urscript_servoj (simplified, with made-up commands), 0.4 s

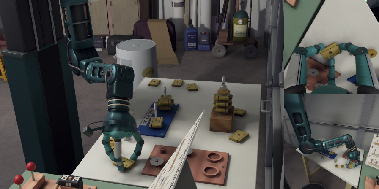R joints 29 -1 104 -24 -71 -142, 362 -207 15, 0 0 -100, -40 92 0, 47, tips 0 -31 152, 28 16 152, -27 16 152. Torso joints 729. Base. Camera 904 -974 647, -47 78 -42, 87 50 -5
servoj([0.5108, -0.0181, 1.8167, -0.4215, -1.2416, -2.4715])
rq_move(175)
set_thumb([0.000, -0.031, 0.152])
set_index([0.028, 0.016, 0.152])
set_middle([-0.027, 0.016, 0.152])
set_torso([0.729])
set_base([0.000, 0.000, 0.0000])

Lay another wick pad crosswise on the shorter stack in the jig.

servoj([0.4970, -0.0244, 1.8576, -0.4202, -1.2750, -2.4819])
rq_move(179)
set_thumb([0.000, -0.030, 0.152])
set_index([0.027, 0.015, 0.151])
set_middle([-0.026, 0.015, 0.152])
set_base([0.000, 0.000, -0.0003])
